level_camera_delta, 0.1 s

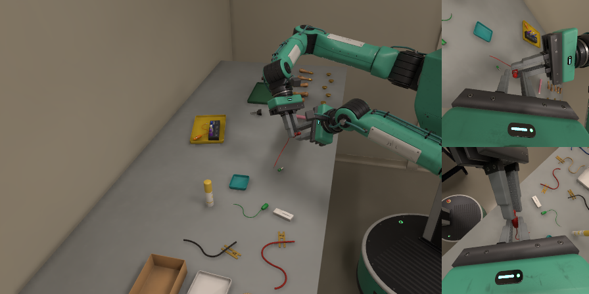R 191 643 1030, 20 76 -62, -83 -20 -52, 13. L 208 628 1007, -53 60 60, 21 -59 78, 24. Camera 832, -4 55 83, 100 7 0

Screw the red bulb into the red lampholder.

R493504509501500501487 L504495494
